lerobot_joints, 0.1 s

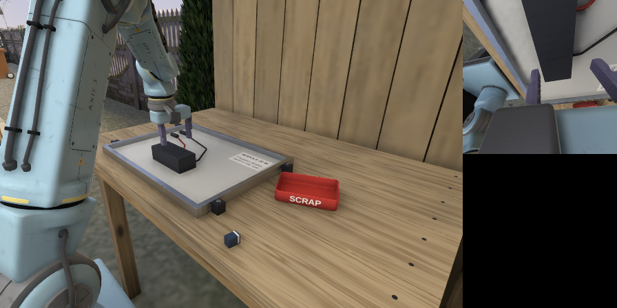R joints -18 21 25 105 -28 67 -60, 422 279 83, -1 0 -100, 100 -1 -1, 72. Torso joints 392. Camera 66 -336 344, 64 65 -40, 71 -70 0
{"j1.pos": -18.2, "j2.pos": 20.6, "j3.pos": 25.0, "j4.pos": 105.1, "j5.pos": -28.5, "j6.pos": 66.8, "j7.pos": -60.2, "grip.pos": 100, "t1.pos": 392.2}

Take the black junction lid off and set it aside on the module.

{"j1.pos": -18.7, "j2.pos": 21.1, "j3.pos": 24.9, "j4.pos": 105.3, "j5.pos": -28.5, "j6.pos": 66.0, "j7.pos": -59.2, "grip.pos": 100, "t1.pos": 392.1}
